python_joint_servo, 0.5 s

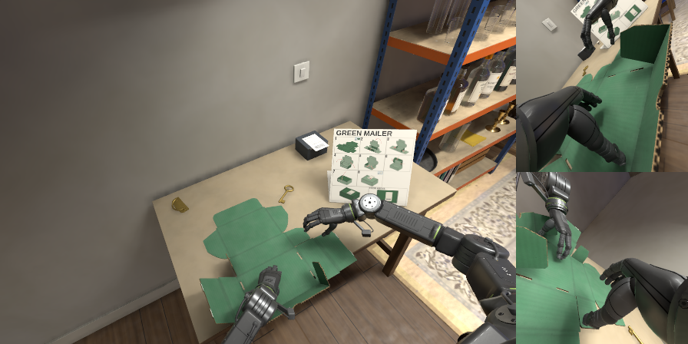R joints 37 49 -45 80 123 -46 -76, 567 -200 861, 23 46 -86, 40 76 52, 62, tips 13 2 104, 18 76 105, 3 76 105, -10 77 102, -23 78 91. L joints 41 33 -69 105 28 -50 30, 491 8 802, 12 -11 -99, -74 65 -16, 81, tips 13 11 103, 18 -89 104, 3 -92 106, -11 -90 102, -23 -87 86. Torso joints 712. Base. Camera 145 184 1672, 67 -30 -68, -47 -88 -8
right.servo_j([0.638, 0.855, -0.779, 1.390, 2.152, -0.796, -1.320])
right.gripper.move(0.062)
right.move_thumb(0.013, 0.002, 0.104)
right.move_index(0.018, 0.076, 0.105)
right.move_middle(0.003, 0.076, 0.105)
right.move_ring(-0.010, 0.077, 0.102)
right.move_little(-0.023, 0.078, 0.091)
left.servo_j([0.717, 0.569, -1.196, 1.841, 0.495, -0.876, 0.525])
left.gripper.move(0.081)
left.move_thumb(0.013, 0.011, 0.103)
left.move_index(0.018, -0.089, 0.104)
left.move_middle(0.003, -0.092, 0.106)
left.move_ring(-0.011, -0.090, 0.102)
left.move_little(-0.023, -0.087, 0.086)
torso.move(0.712)
base.move(0.000, 0.000, 0.000)

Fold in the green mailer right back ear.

right.servo_j([0.658, 0.583, -0.559, 0.830, 2.338, -0.971, -1.748])
right.gripper.move(0.049)
right.move_thumb(0.013, 0.014, 0.104)
right.move_index(0.018, 0.069, 0.105)
right.move_middle(0.003, 0.072, 0.105)
right.move_ring(-0.010, 0.072, 0.102)
right.move_little(-0.023, 0.075, 0.092)
left.servo_j([0.635, 0.603, -1.163, 1.866, 0.374, -0.747, 0.559])
left.move_thumb(0.012, 0.010, 0.103)
left.move_middle(0.004, -0.090, 0.105)
left.move_ring(-0.010, -0.090, 0.102)
left.move_little(-0.023, -0.088, 0.085)
